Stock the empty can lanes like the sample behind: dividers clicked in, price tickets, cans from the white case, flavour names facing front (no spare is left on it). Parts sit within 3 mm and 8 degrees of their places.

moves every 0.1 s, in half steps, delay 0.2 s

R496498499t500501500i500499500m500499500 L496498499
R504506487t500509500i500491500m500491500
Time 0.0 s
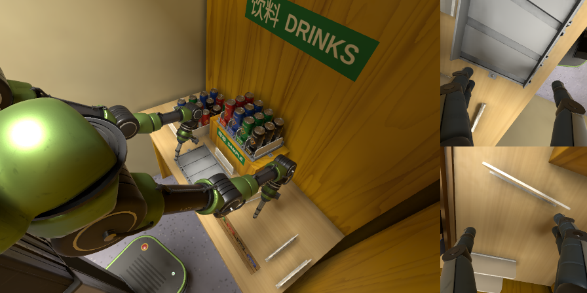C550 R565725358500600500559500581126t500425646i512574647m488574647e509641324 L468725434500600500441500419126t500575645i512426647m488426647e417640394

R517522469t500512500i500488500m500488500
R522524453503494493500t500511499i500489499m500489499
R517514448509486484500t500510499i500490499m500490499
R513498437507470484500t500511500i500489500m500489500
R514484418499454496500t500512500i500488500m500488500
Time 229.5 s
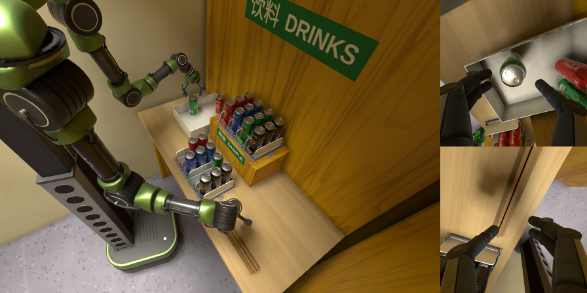C550 R523716331500600499452499412049t500467645i512532646m488533646e431661338 L471705530500600500599500512073t500546645i512456647m488456646e399660463

L497550496i500505500m500505500
L498550498t500495500i500505500m500505500
L498542500t500495500i500505500m500505500
L498530500t500495500i500505500m500505500
L498516498t500495500i500505500m500505500
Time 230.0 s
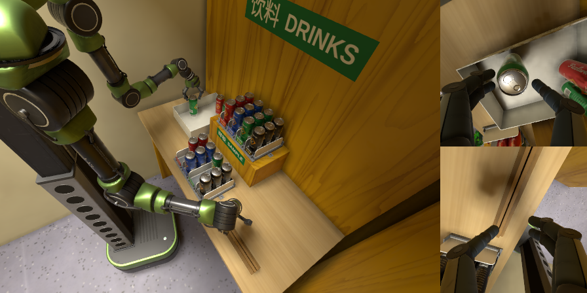C550 R523716331500600499452499412049t500467645i512532646m488533646e431661338 L471713530501600500599499512059t500539645i512462647m488462646e398660462

L498506498t500495500i500505500m500505500
Lt500499500i500501500m500501500
Lt500492499i500506499m500506499
Lt500484497i500512498m500512498
Lt500479494i500517496m500516496
hold
Lt500479494i500518496m500518496
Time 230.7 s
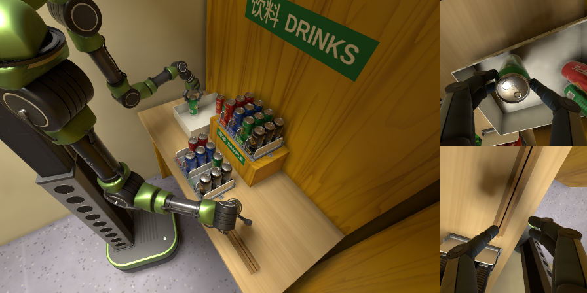C550 R523716331500600499452499412049t500467645i512532646m488533646e431661338 L471716530501600501599499512050t500533645i512466647m488467646e398660461

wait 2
L498472500
L498442500
L500400500
L498372498
L498352498
L498348498
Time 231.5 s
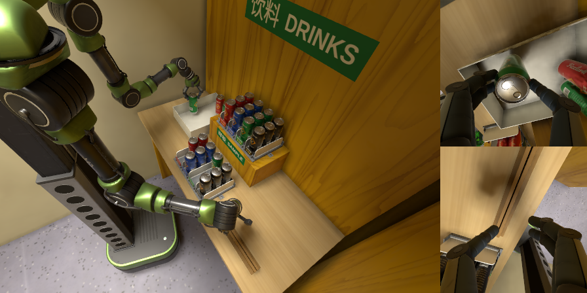C550 R523716332500600499452499412049t500467645i512532646m488533646e431661338 L471708530501600500599499512049t500532645i512467646m488467646e398660462

L499362496
L499384492
L497418484500512502500
L497448474500530502500
L496472456500556502500
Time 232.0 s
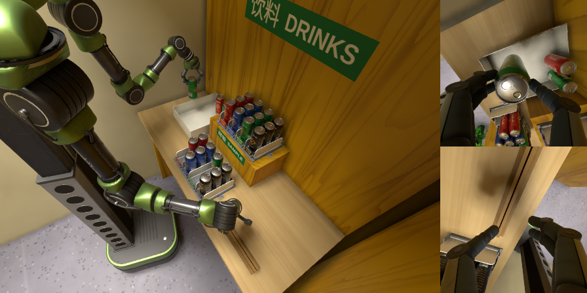C550 R523716331500600499452499412049t500467645i512532646m488533646e431661338 L471679530501600501599499512049t500532645i512467646m488467646e402658467

L497484438500576500500
L496492421500594500500
L495496412505604495500
L494498410520606484500
L493498412533602470500
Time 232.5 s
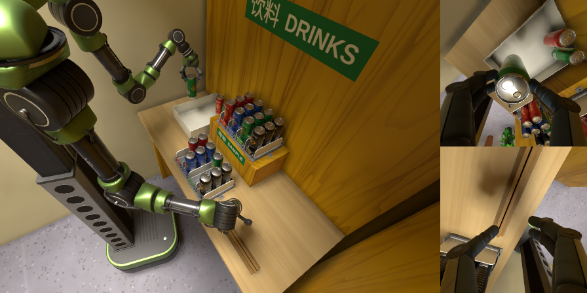C550 R523716331500600499452499412049t500467645i512532646m488533646e431661338 L471673520500600501596500471049t500532645i512467646m488467646e403658467

L491498412546596461500
L489498413552592458500
L489498413556592460500
L491498412559592463500
L496500409560592471500
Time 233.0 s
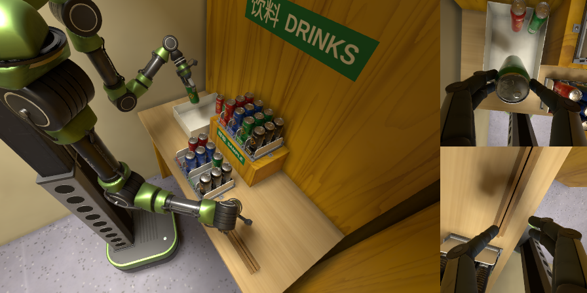C550 R523716331500600499452499412049t500467645i512532646m488533646e431661338 L470673502526595519551503414049t500532645i512467646m488467646e393661454

L500500409559588477500
L503500416552578485500
L505498426547570490500
L509498433548568494500
L511500433554572497500
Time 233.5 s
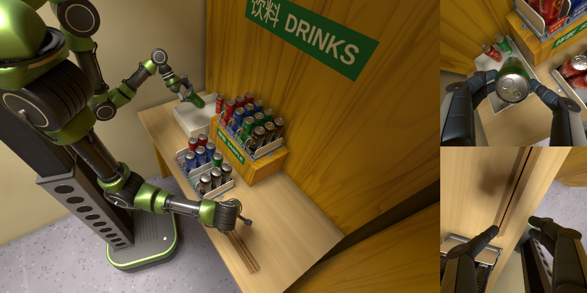C550 R523716331500600499452499412049t500467645i512532646m488533646e431661338 L471673483560576527493538408049t500533645i512467647m488467646e375661439

L515500426560578497500
L522498419567584498500
L527498412571588502500
L530498407572590504500
L532498405572590504500
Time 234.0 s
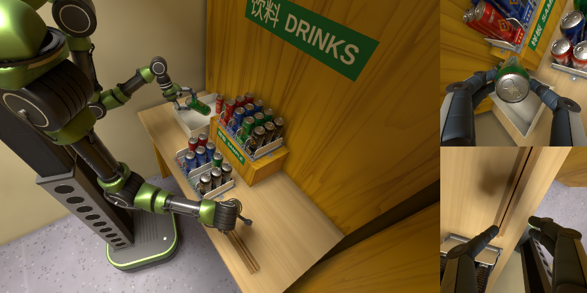C550 R523716331500600499452499412049t500467645i512532646m488533646e431661338 L475673468574564518453570446049t500533645i512467647m488467646e367660440

L532498405572590506500
L534496405574588507500
L532496405573588510500
L532494407571588512500
L533494409570590516500
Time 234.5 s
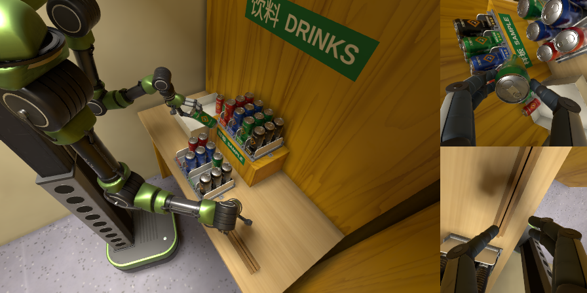C550 R523716331500600499452499412049t500467645i512532646m488533646e431661338 L482673448578562501440575526049t500533645i512467647m488467646e371661448

L533494411569590522500
L533494413566590529500
L532494417561588536500
L531494421556588543500
L529494424551588550500
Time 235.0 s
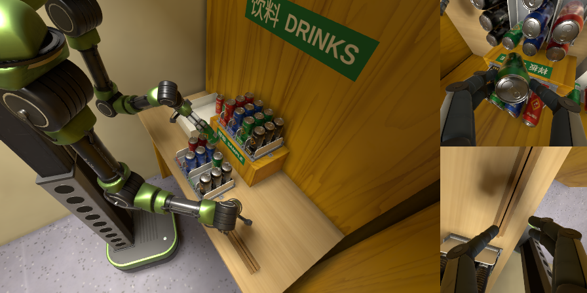C550 R523716331500600499452499412049t500467645i512532646m488533646e431661338 L490673428564576488472537588049t500533645i512467647m488467646e387662446

L528494428546586555500
L524494441540580556500
L520496454531570551500
L514500465521556541500
L510510474513538528500
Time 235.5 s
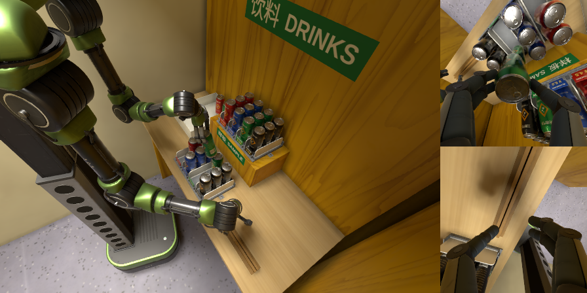C550 R523716331500600499452499412049t500467645i512532646m488533646e431661338 L496673411523597492527501596049t500532645i512467647m488467646e410658434

L504532479507512517500
L502558486501486508500
L500588490501464504500
L499610496500454500500
L498614500500458500500
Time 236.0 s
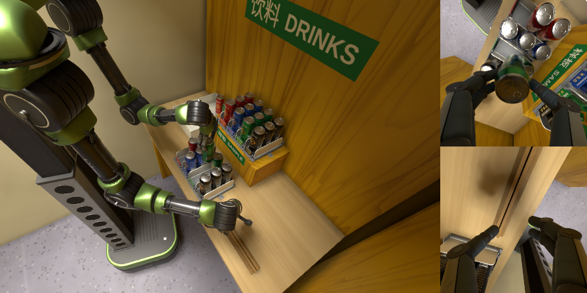C550 R523716331500600499452499412049t500467645i512532646m488533646e431661338 L498678405501600500549500587049t500532645i512467647m488467646e419654429

L496604503500470498500
L496584503500480498500
L496564503500488498500
L496538501
hold
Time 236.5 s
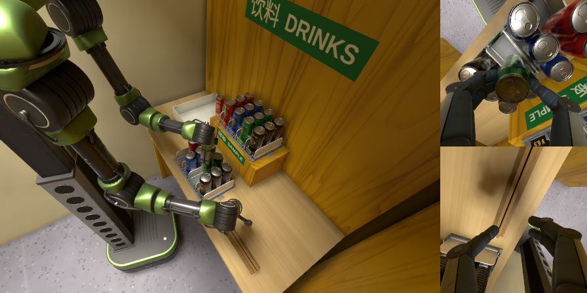C550 R523716331500600499452499412049t500467645i512532646m488533646e431661338 L499701405500600500524500597049t500532645i512467647m488467646e419654429

hold
hold
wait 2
L496496503500500502500
L496494503
hold
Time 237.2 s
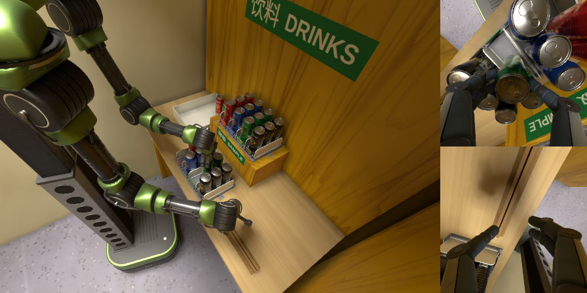C550 R523716331500600499452499412049t500467645i512532646m488533646e431661338 L499706405501600500521500598049t500532645i512467647m488467646e418654429

L496496503
hold
hold
L501506504
L505514505
L505526503
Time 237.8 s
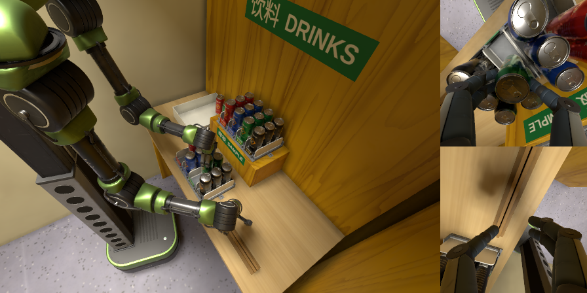C550 R523716331500600499452499412049t500467645i512532646m488533646e431661338 L498706405500600500521500598049t500532645i512467647m488467646e419654429

L500532502
L498532502
L496526503
hold
L496504501
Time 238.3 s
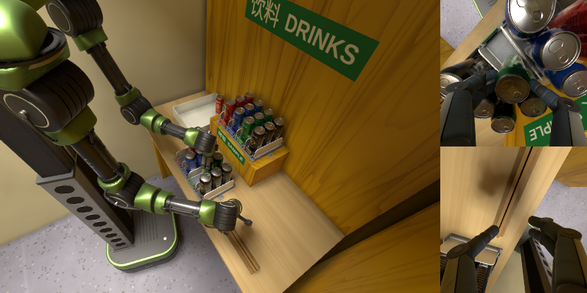C550 R523716331500600499452499412049t500467645i512532646m488533646e431661338 L499712405499600500521500598049t500532645i512467647m488467646e419654429

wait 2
L498504500t500490498i500509498m500509498
Lt500499500i500501500m500501500
Lt500501500i500498500m500498500
L496496501t500502500i500497500m500497500
L496476501t500503500i500496500m500496500
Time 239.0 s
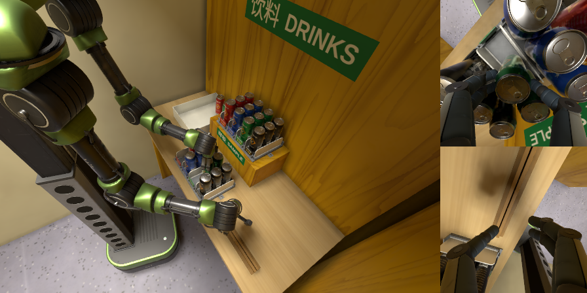C550 R523716331500600499452499412049t500467645i512532646m488533646e431661338 L499714405500600500521500598051t500534645i512466646m488466646e420654429

L496450503t500508500i500493500m500492500
L495430509500498500500t500511500i500492500m500491500
L494422521t500508500
L490428548500496500500
L486438580500496500500m500499500
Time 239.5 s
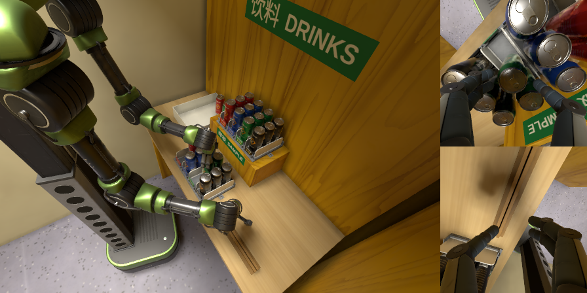C550 R523716331500600499452499412049t500467645i512532646m488533646e431661338 L499706406500600500521500598069t500544645i512458647m488458646e419654429

L480456615500494500500
L474470641500492500500
L471484657500490500500
L472492663500490500500
L476496665502492500500
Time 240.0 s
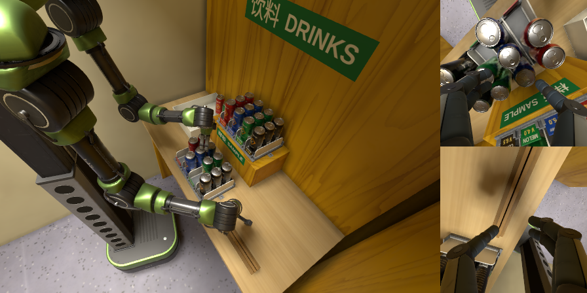C550 R523716331500600500452499412049t500467645i512532646m488533646e431661338 L496695426500600500517500599073t500546645i512456646m488456646e414657436

L484498665502492500500
L497500665502492500500
L511500665502490500500
L529500663502492500500
L547498660502492500500
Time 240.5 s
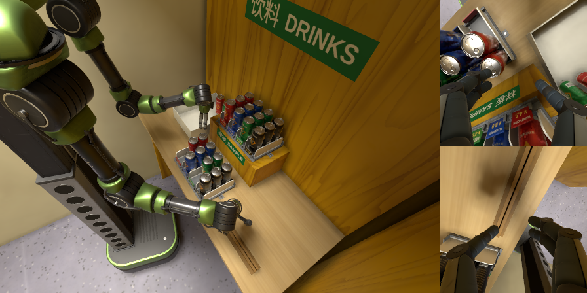C550 R523716331500600499452499412049t500467645i512532646m488533646e431661338 L493695461500600499511501599073t500546645i512456646m488456646e407659446

L566498653502492498500
L580498644502492498500
L595500636502492498500
L603500626502492498500
L601504612502492498500
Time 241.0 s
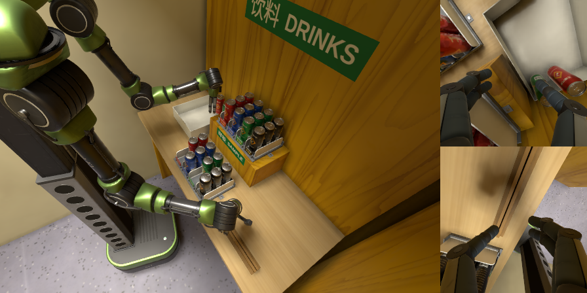C550 R523716331500600499452499412049t500467645i512532646m488533646e431661338 L505695494500600499504501600073t500546645i512456646m488456646e419655455

L592510595502492498500
L570522573
L549530550
L527540528
L512544510
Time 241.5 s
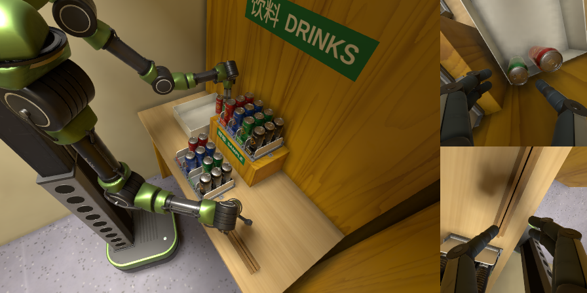C550 R523716331500600499452499412049t500467645i512532646m488533646e431661338 L523698516500600500499500600073t500546645i512456646m488456646e441641467

L502534500
hold
L500502498500500500500
hold
L498498500
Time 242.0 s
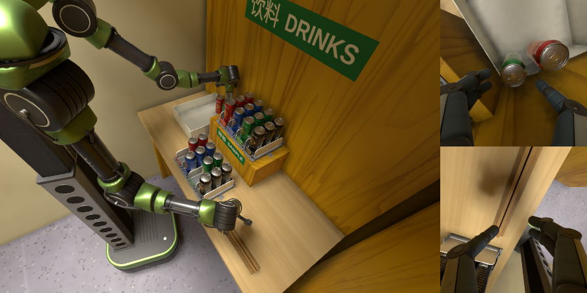C550 R523716331500600499452499412049t500467645i512532646m488533646e430661338 L526705518500600500499500600073t500546645i512456646m488456646e446637470

hold
L496508501t500494500i500505500m500505500
L498526498
L498542498500498500500t500494500i500505500m500505500
L498550498t500495500i500505500m500505500
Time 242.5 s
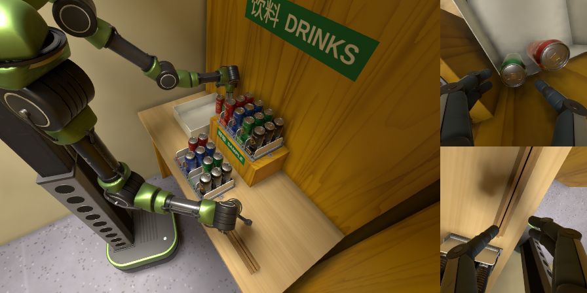C550 R523716331500600499452499412049t500467645i512532646m488533646e430661338 L526705518500600500499500600068t500543645i512458646m488458646e446636470

L498546500t500495500i500505500m500505500
L498534500t500495500i500505500m500505500
L496522499t500495500i500505500m500505500
Lt500495500i500505500m500505500
Lt500501500i500499500m500505500
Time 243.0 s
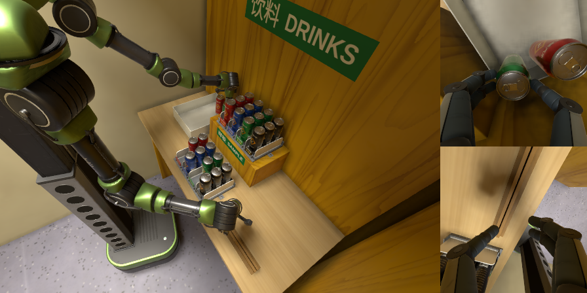C550 R523716331500600499452499412049t500467645i512532646m488533646e431661338 L526715518500600500498500600054t500536645i512465647m488465646e449633471

Lt500496500i500503500m500502500
Lt500488498i500509499m500508499
Lt500479495i500515497m500513497
Lt500478494i500516496m500515496
Li500518496m500517496
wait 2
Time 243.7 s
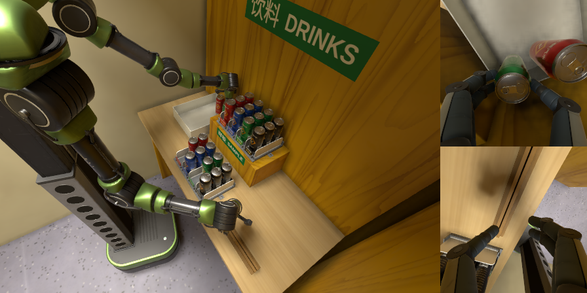C550 R523716331500600499452499412049t500467645i512532646m488533646e431661338 L526716518500600500498500600049t500533645i512467646m488468646e450632471

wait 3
L498498498
hold
hold
L496472499
L496442499
L498402500
L495374497
L488356490
L476354480
L464370468500500500500
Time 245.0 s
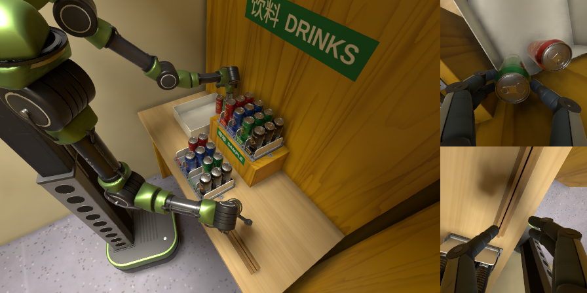C550 R523716331500600499452499412049t500467645i512532646m488533646e430661338 L526703518500600500498500600049t500533645i512467646m488468646e446637470

L455396461500498500500
L455430463500490500500
L462454470500476500500
L467472473500454500500
L469478473501434496500
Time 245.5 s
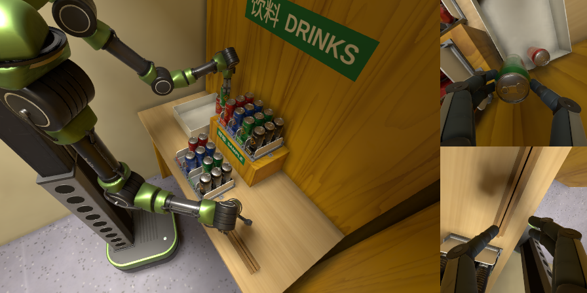C550 R523716331500600499452499412049t500467645i512532646m488533646e430661338 L520678512501600500497500600049t500533645i512467646m488468646e440642466

L464484470504422475500
L460486467510420452500
L451490464513422433500
L444490459510426421500
L437494452502428416500
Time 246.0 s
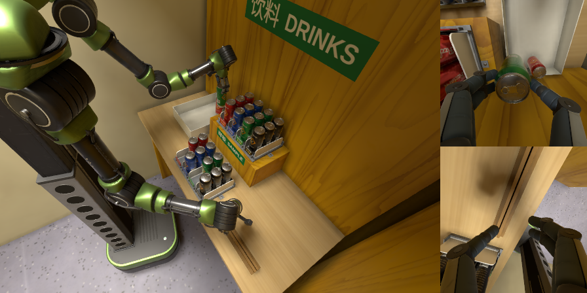C550 R523716331500600499452499412049t500467645i512532646m488533646e431661338 L513674506513599505453501588049t500533645i512467646m488468646e436646463

L429496445489428415500
L424498438474426419500
L419500433458428424500
L415500430443430433500
L412500428433432441500
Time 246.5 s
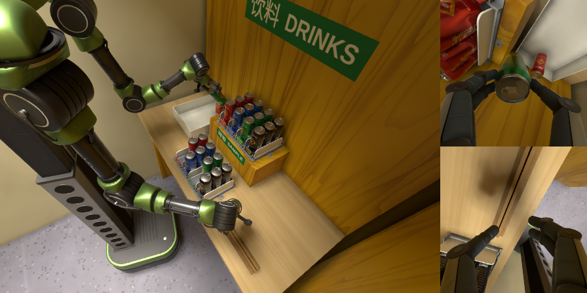C550 R523716331500600499452499412049t500467645i512532646m488533646e431661338 L501673496559577524425540552049t500533645i512467646m488468646e406659453

L410498428421432453500
L412498426414434462500
L412496428410436473500
L416496427408438484500
L416496429406436494500
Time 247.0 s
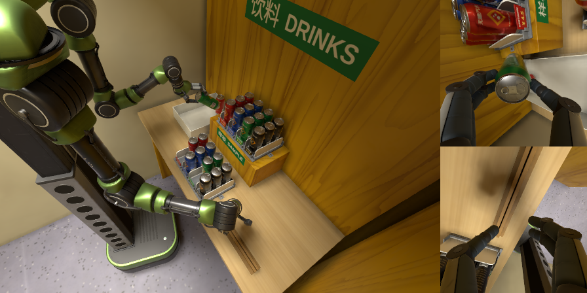C550 R523716331500600499452499412049t500467645i512532646m488533646e431661338 L484673480574562526440579484049t500533645i512467647m488468646e378662445

L420496429407434504500
L425496434411432516500
L432498439417430527500
L444500449426426539500
L454502459436424550500
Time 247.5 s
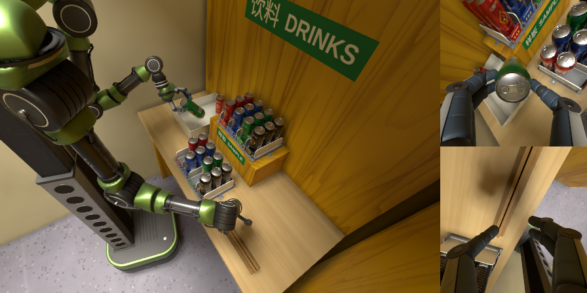C550 R523716331500600499452499412049t500467645i512532646m488533646e431661338 L466673465566574516469546416049t500533645i512467647m488468646e364659437

L466504467447422558500
L473506474458424562500
L480506479470432558500
L482506481480442550500
L476510480490460536500
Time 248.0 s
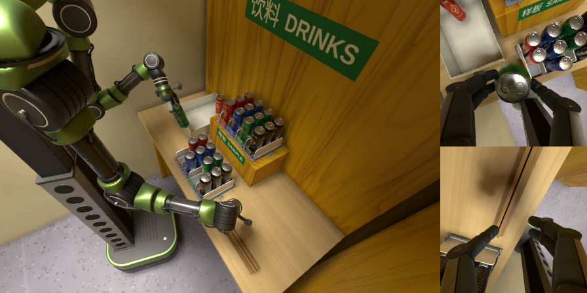C550 R523716331500600499452499412049t500467645i512532646m488533646e431661338 L456674456528596505516500401049t500533645i512467647m488468646e367660439

L469520473496480523500
L457542465498506513500
L450566460499524506500
L455594463500538502500
L467612473500542502500
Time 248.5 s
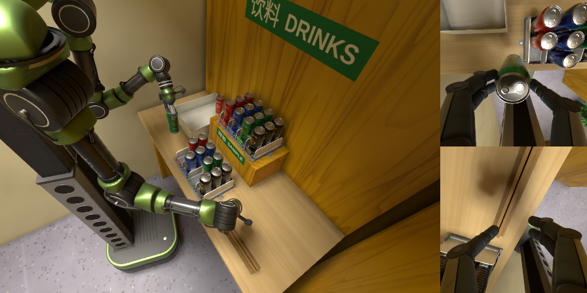C550 R523716331500600499452499412049t500467645i512532646m488533646e431661338 L451678450501600500542500409049t500533645i512467647m488468646e369660441

L481614485500534500500
L491604494500522500500
L495584497
L496562499
L496536499
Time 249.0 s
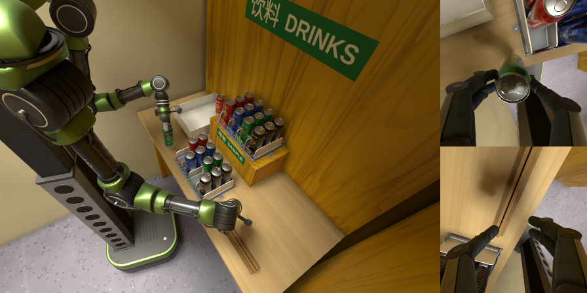C550 R523716331500600499452499412049t500467645i512532646m488533646e431661338 L445701445500600500518500402049t500533645i512467647m488468646e359658440

L496516501
hold
hold
hold
hold
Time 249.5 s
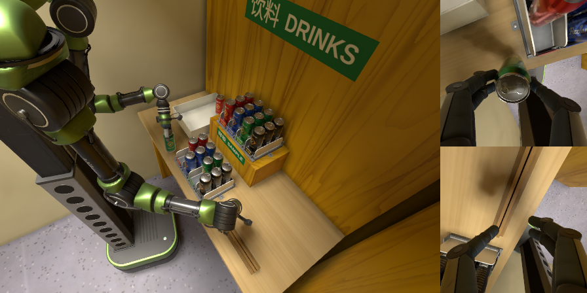C550 R523716331500600499452499412049t500467645i512532646m488533646e431661338 L444710445500600500516500401049t500533645i512467647m488468646e358657439

hold
L498504500
L498512500502502500500
L498522500
L498530500
L498530500
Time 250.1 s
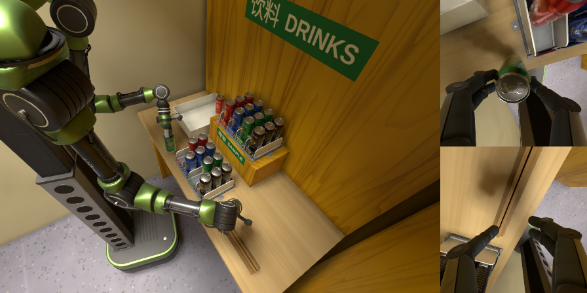C550 R523716331500600499452499412049t500467645i512532646m488533646e431661338 L444711445500600500516500401049t500533645i512467647m488468646e358658440

L498526500
L498514500
L498506500
hold
hold
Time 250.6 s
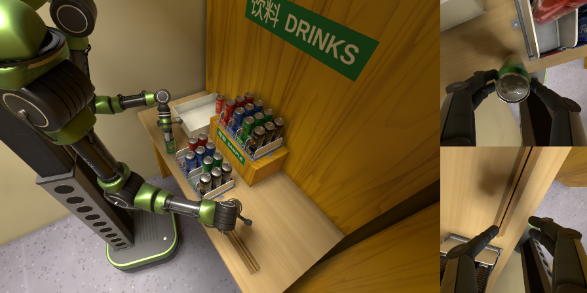C550 R523716331500600499452499412049t500467645i512532646m488533646e431661338 L444717445500600501516501401049t500533645i512467647m488468646e358658440

L498502500t500489498i500509498m500508498
L498504500t500501500i500501500m500501500
L498502500t500502500i500499500m500499500
L498496500t500503500i500497500m500498500
L498476500t500503500i500496500m500496500
L498452500t500507500i500492500m500491500
L498428500t500509500i500492500m500490500
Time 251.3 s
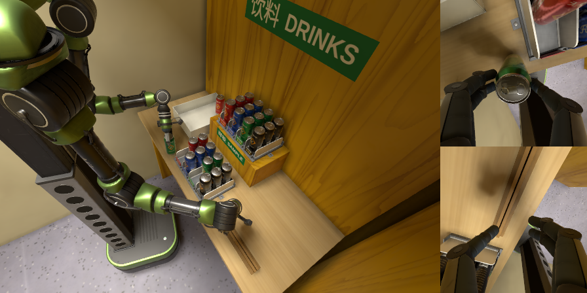C550 R523716331500600499452499412049t500467645i512532646m488533646e431661338 L444717445500600501516501401054t500536645i512464647m488466646e358658440

L496418501m500493500
L496432501500510500500
L496454501500522498500t500501501
L496476501502540487500
L496488501503556473500
